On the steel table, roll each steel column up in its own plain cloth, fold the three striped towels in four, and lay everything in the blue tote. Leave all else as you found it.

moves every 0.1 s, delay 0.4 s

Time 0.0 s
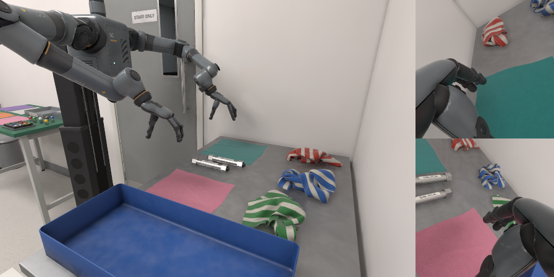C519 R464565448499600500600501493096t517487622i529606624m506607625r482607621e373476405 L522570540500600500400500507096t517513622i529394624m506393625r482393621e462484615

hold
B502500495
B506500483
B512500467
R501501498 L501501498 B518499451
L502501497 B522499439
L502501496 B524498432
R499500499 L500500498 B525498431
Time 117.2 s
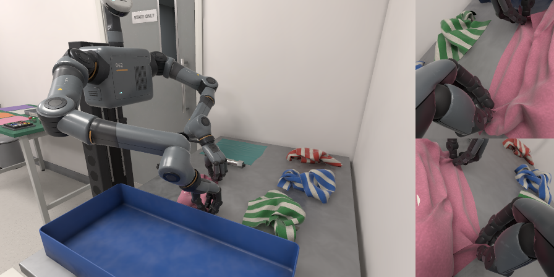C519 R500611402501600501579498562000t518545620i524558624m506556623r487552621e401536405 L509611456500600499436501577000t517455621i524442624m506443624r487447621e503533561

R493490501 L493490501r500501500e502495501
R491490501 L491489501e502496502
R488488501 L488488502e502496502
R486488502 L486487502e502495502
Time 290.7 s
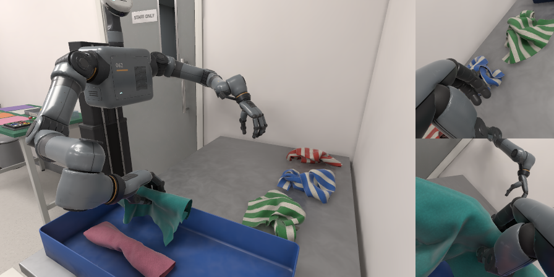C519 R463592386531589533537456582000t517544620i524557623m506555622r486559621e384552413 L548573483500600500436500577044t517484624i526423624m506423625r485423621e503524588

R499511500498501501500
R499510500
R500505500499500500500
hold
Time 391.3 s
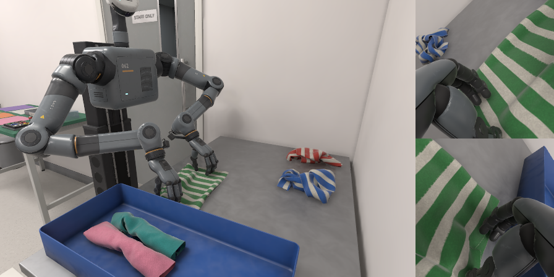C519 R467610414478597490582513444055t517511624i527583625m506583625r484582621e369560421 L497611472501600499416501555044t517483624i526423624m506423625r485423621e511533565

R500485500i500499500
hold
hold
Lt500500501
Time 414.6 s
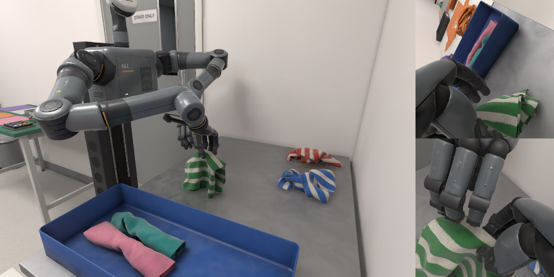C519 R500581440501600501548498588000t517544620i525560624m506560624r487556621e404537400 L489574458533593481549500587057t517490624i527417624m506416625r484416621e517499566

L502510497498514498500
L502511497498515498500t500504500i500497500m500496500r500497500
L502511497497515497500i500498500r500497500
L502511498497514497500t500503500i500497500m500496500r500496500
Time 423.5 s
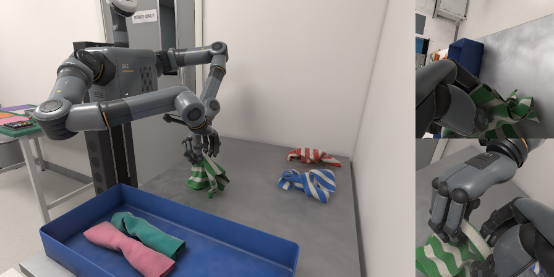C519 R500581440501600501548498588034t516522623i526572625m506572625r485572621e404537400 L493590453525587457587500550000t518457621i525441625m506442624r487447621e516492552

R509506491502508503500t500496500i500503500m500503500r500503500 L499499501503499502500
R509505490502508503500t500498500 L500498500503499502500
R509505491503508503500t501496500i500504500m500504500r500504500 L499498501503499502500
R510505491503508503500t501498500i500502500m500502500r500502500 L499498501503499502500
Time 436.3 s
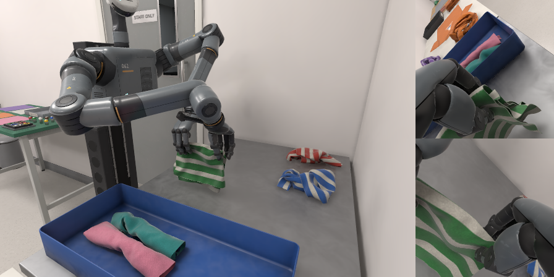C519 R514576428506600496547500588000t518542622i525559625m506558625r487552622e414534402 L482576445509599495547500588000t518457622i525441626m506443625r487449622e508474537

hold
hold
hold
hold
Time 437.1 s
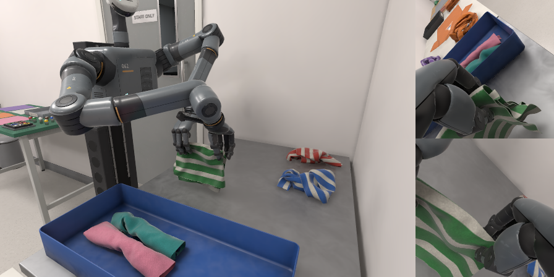C519 R514576428506600496547500588000t518542622i525559625m506558625r487552622e414534402 L482576445509599495547500588000t518457622i525441626m506443625r487449622e508474537

hold
hold
hold
hold
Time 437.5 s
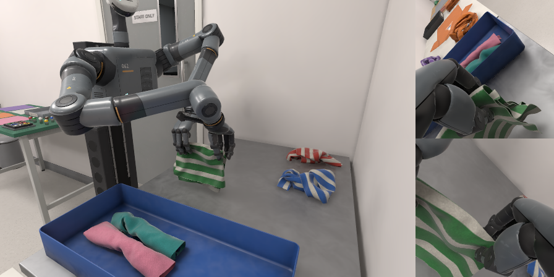C519 R514576428506600496547500588000t518542622i525559625m506558625r487552622e414534402 L482576445509599495547500588000t518457622i525441626m506443625r487449622e508474537

hold
hold
hold
hold
hold
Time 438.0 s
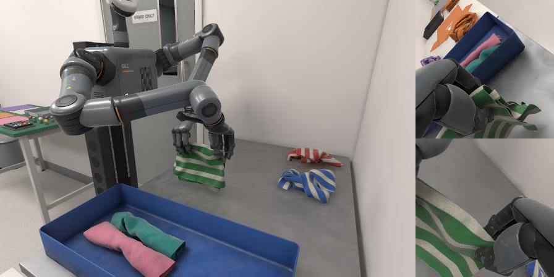C519 R514576428506600496547500588000t518542622i525559625m506558625r487552622e414534402 L482576445509599495547500588000t518457622i525441626m506443625r487449622e508474537

hold
hold
hold
hold
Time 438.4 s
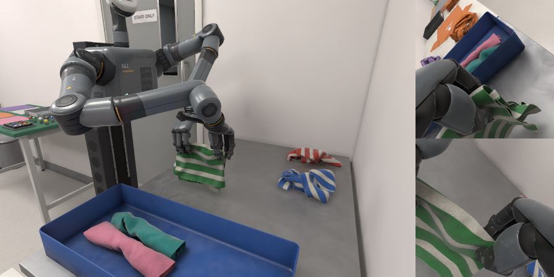C519 R514576428506600496547500588000t518542622i525559625m506558625r487552622e414534402 L482576445509599495547500588000t518457622i525441626m506443625r487449622e508474537

hold
hold
hold
hold
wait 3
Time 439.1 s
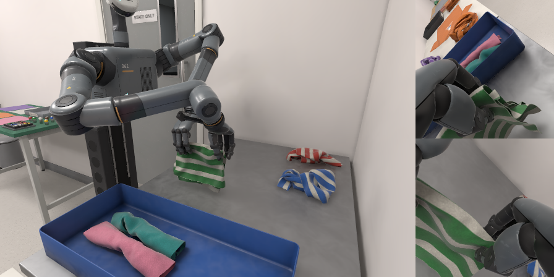C519 R514576428506600496547500588000t518542622i525559625m506558625r487552622e414534402 L482576445509599495547500588000t518457622i525441626m506443625r487449622e508474537

hold
hold
hold
hold
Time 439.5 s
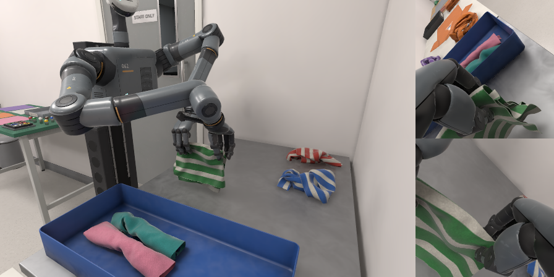C519 R514576428506600496547500588000t518542622i525559625m506558625r487552622e414534402 L482576445509599495547500588000t518457622i525441626m506443625r487449622e508474537

hold
hold
hold
hold
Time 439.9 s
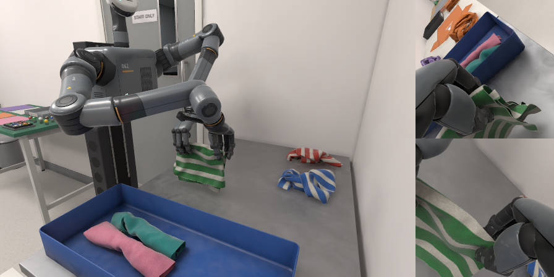C519 R514576428506600496547500588000t518542622i525559625m506558625r487552622e414534402 L482576445509599495547500588000t518457622i525441626m506443625r487449622e508474537

hold
hold
hold
hold
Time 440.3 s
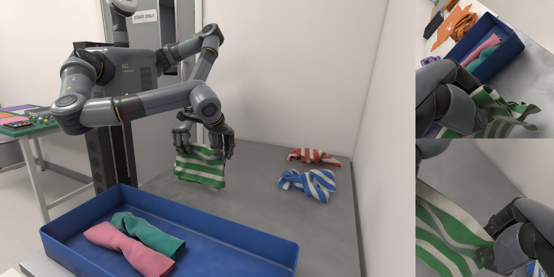C519 R514576428506600496547500588000t518542622i525559625m506558625r487552622e414534402 L482576445509599495547500588000t518457622i525441626m506443625r487449622e508474537

hold
hold
hold
hold
hold
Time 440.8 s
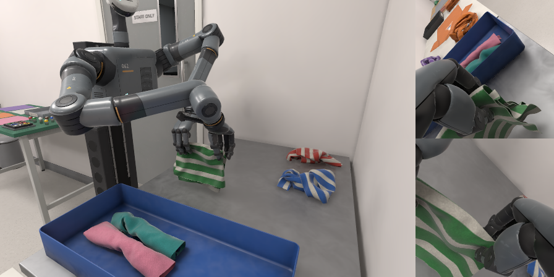C519 R514576428506600496547500588000t518542622i525559625m506558625r487552622e414534402 L482576445509599495547500588000t518457622i525441626m506443625r487449622e508474537

hold
hold
hold
hold
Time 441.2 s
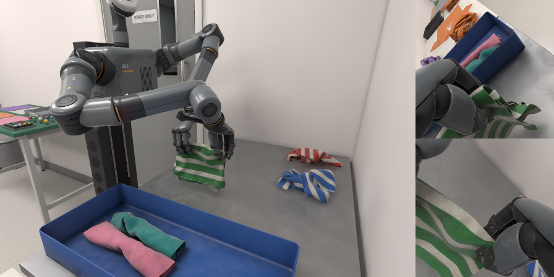C519 R514576428506600496547500588000t518542622i525559625m506558625r487552622e414534402 L482576445509599495547500588000t518457622i525441626m506443625r487449622e508474537

hold
hold
hold
hold
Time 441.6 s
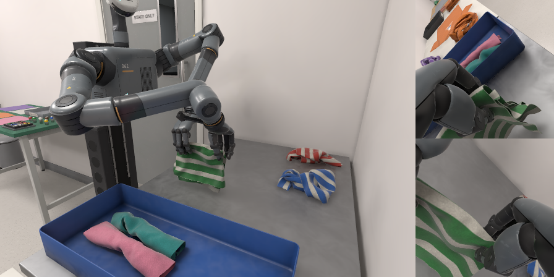C519 R514576428506600496547500588000t518542622i525559625m506558625r487552622e414534402 L482576445509599495547500588000t518457622i525441626m506443625r487449622e508474537

hold
hold
hold
hold
hold
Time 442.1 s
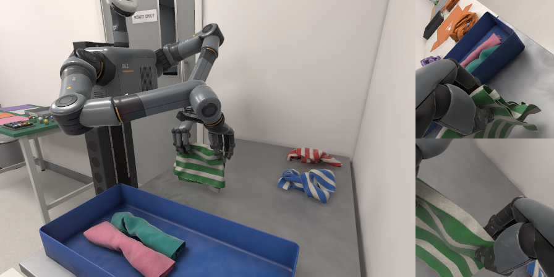C519 R514576428506600496547500588000t518542622i525559625m506558625r487552622e414534402 L482576445509599495547500588000t518457622i525441626m506443625r487449622e508474537

hold
hold
hold
hold
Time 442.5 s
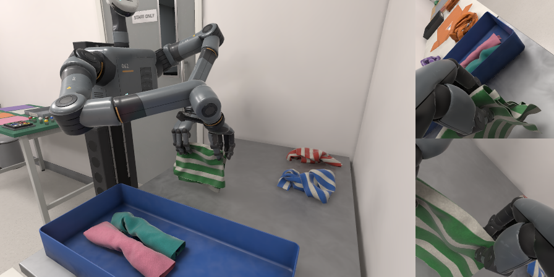C519 R514576428506600496547500588000t518542622i525559625m506558625r487552622e414534402 L482576445509599495547500588000t518457622i525441626m506443625r487449622e508474537

hold
hold
hold
hold
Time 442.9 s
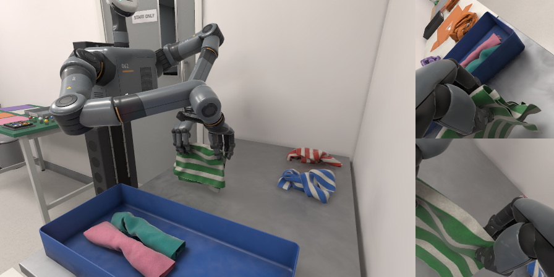C519 R514576428506600496547500588000t518542622i525559625m506558625r487552622e414534402 L482576445509599495547500588000t518457622i525441626m506443625r487449622e508474537

hold
hold
hold
hold
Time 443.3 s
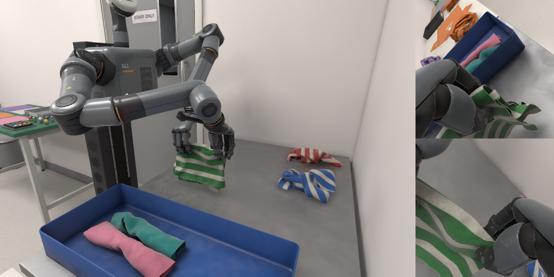C519 R514576428506600496547500588000t518542622i525559625m506558625r487552622e414534402 L482576445509599495547500588000t518457622i525441626m506443625r487449622e508474537

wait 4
R497491498 L497491498499500501500
R494483495t503525488i499482493m500490496 L494483496498500501500t503476488i498520491m500510495
R492479494t502522490i499483493m500491496 L493479495497500501500t503478490i498519492m500509496
R492479494t502521491i499484494 L492480495497501501500t502480491i499518493
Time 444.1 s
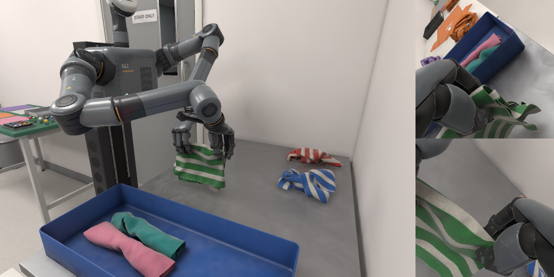C519 R514576428506600496547500588000t518542622i525559625m506558625r487552622e414534402 L482576445509599495547500588000t518457622i525441626m506443625r487449622e508474537

R493480494t502520491i499485494 L493479494497501502500t502481491i499517493m500508496
R494480494t502519492m500492497 L494480494497500502500t502482492
R493480494i499486495r500499499 L494480494497500502500i499516494
R494481494t501518493 L494481495497500502500t502483493
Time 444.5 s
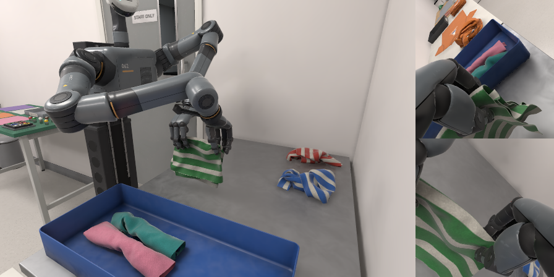C519 R511568425507600496548500588000t518542622i525559625m506558625r487552622e412531400 L480568442508599491548505588000t517457622i525441625m506443625r487449622e506469538

R496488497 L495489497m500508497
L498496499
Rr500499500 Li499515494
R500501500 Lr500501499
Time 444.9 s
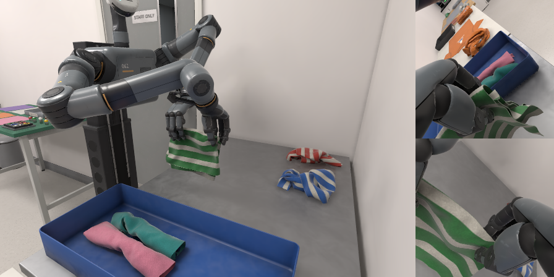C519 R508560423506600497547500588001t518541622i525559625m506558625r487552621e410528398 L477560440505599486548510587000t517457622i525441625m506443625r487449622e504464539

hold
Lt502483493
hold
hold
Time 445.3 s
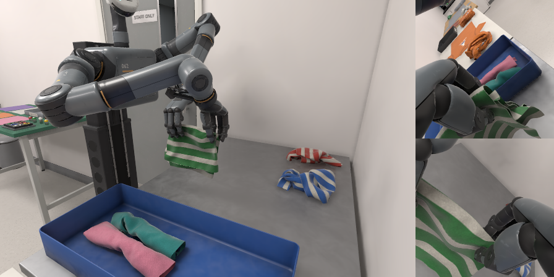C519 R508559422506600497548500588001t518541623i525559625m506558625r487552621e410527398 L477559439504599486547510587000t517458622i524442625m506443625r487449622e503463539

hold
B500500498
B501500491
B502500477
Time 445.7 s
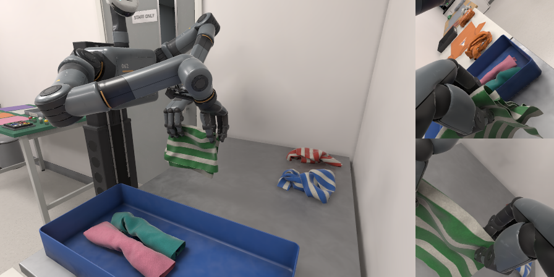C519 R508559423506600497547500588001t518541623i525559625m506558625r487551621e410527398 L476559439504599486547510587000t517458622i524442625m506444625r487449621e503463539

R499500499 B503500462
B505500449
L498500498 B506500439
R499500498 L498500499500501500500 B506500432
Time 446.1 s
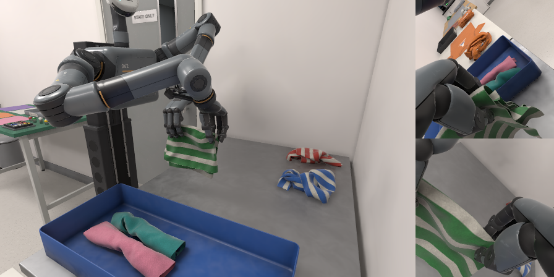C519 R506559421506600496549500587001t518541623i525559625m506558625r487551621e409527397 L476559438504599486549510587000t517458622i524442625m506444625r487449621e503463538

L499500500 B506500427
B507499425
B507499425
B507500429
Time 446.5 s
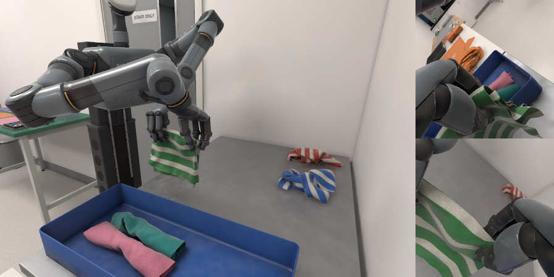C519 R488559401505600495564500577001t518541623i525559625m506558625r487551621e387527396 L460559424501599485564510576000t517458622i524442625m506444625r487449621e506463516

B506500437
B505500446
B504500457
R501499502 B503500470
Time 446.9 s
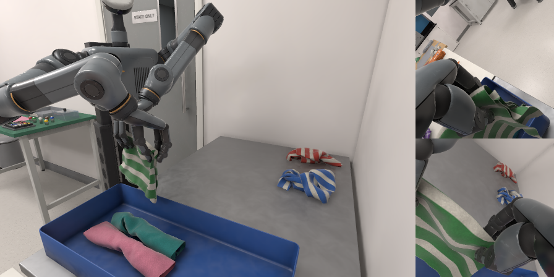C519 R464559385505600494578500563001t517541623i525559625m506558625r487551621e367527399 L442559412498599485578510562000t517458622i524442625m506444625r487449621e505463496

L501500501 B502500484
R503500501 L503500501500499500500 B504500496
B512500501
B525500502
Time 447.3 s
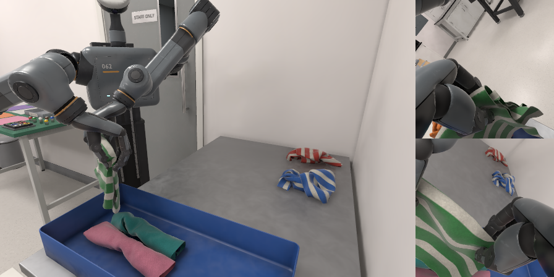C519 R444559375504600494586500550001t517541623i525559625m506558625r487551621e349527405 L426559406496599486587510549000t517458622i524442625m506444625r487449621e500462478

B538500501
B548500500
B554500500
B558500500
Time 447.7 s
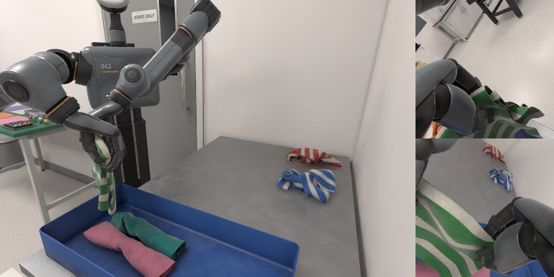C519 R444558373504600493587500549001t517541623i525559625m506558625r487551621e347527404 L426558404496599485587510548000t517458622i524442625m506444625r487450621e502463473

B558500500
B554500500
B547500500
B537500500
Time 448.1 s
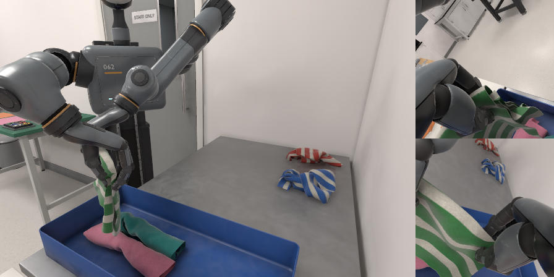C519 R455559353503600494587500549001t517541623i525559625m506558625r487551621e357527387 L437559384496599486587510549000t517458622i524442625m506444625r487450621e511464457

B525500500
B512500501
B504500506
B501500517
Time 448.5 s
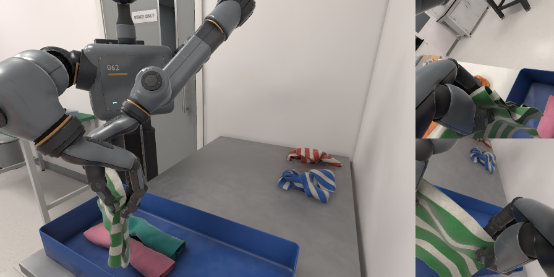C519 R466559333503600494587500549001t517541623i525559625m506558625r487551621e369527367 L449559364496599486587510549000t517458622i524442625m506444625r487450621e523463436

B502500533
R503501499 B504500548
L504501499 B506500560
R504500500500499501500 B507500567
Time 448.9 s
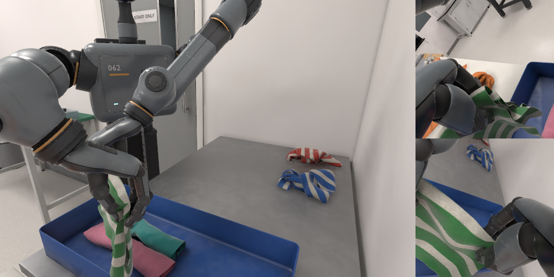C519 R470559330504600494586500551001t517541623i525559625m506558625r487551621e374527360 L452559361497599486586510550000t517458622i524442625m506444625r487450621e527463432

R501499502 B507500571
B507500574
L499499501 B507500573
B507500570
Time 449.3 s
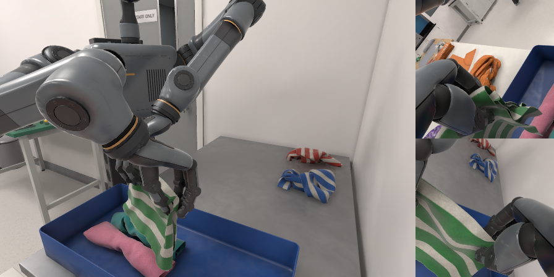C519 R496559337504600495576500565001t517541623i525559625m506558625r487551621e396527350 L473559364499599486576510564000t517458622i524442625m506444625r487450621e534463447

B506500563
B506500554
B504500541
B503500527
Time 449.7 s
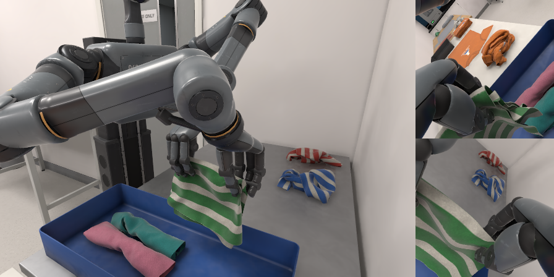C519 R521559350505600495562500578000t518541623i525559625m506558625r487551621e418527344 L494559372502599485563510577000t517458622i524442625m506444625r487450621e538463462

R498499499 L498499499 B501500511
R497500498 L497499498
R498500498
L499500500
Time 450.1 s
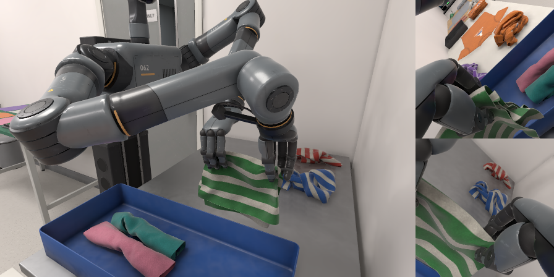C519 R541559364506600496549501587000t518541623i525559625m506558625r487551621e443527342 L511559382504599486550510586000t517458622i524442625m506444625r487450621e540463480

hold
hold
hold
hold
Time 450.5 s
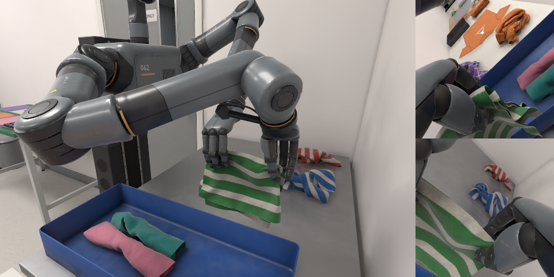C519 R541559364506600496549500587000t518541623i525559625m506558625r487551621e443527342 L510559381504599486550510586000t517458622i524442625m506444625r487450621e540463480

hold
hold
hold
hold
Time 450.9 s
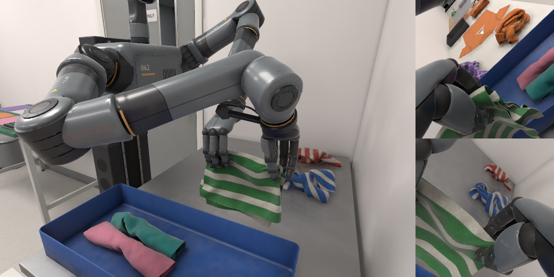C519 R541559364506600496549500587000t518541623i525559625m506558625r487551621e443527342 L510559382504599486550510586000t517458622i524442625m506444625r487450621e540463480

hold
hold
hold
hold
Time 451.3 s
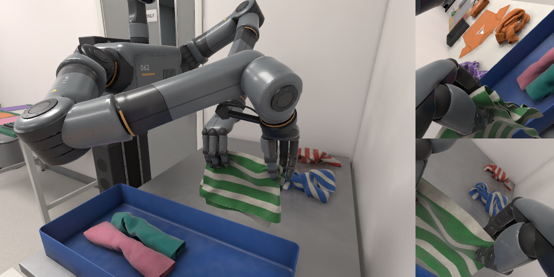C519 R541559364506600496549500587000t518541623i525559625m506558625r487551621e443527342 L510559382504599486550510586000t517458622i524442625m506444625r487450621e540463480

hold
hold
hold
hold
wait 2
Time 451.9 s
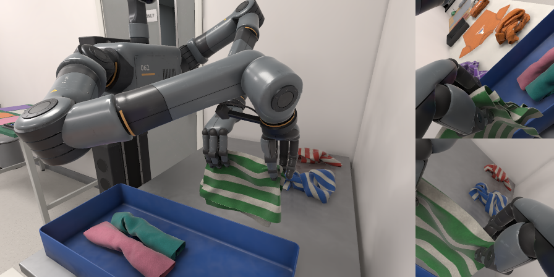C519 R541559364506600496549500587000t518541623i525559625m506558625r487551621e443527342 L510559382504599486550510586000t517458622i524442625m506444625r487450621e540463480

hold
hold
hold
hold
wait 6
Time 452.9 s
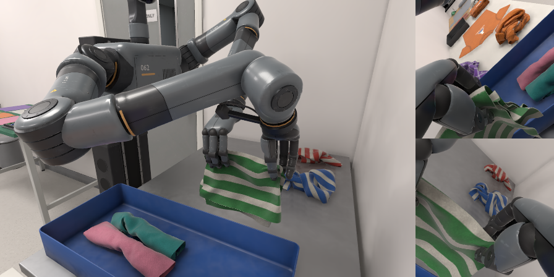C519 R541559364506600496549500587000t518541623i525559625m506558625r487551621e443527342 L510559382504599486550510586000t517458622i524442625m506444625r487450621e540463480

hold
hold
hold
hold
hold
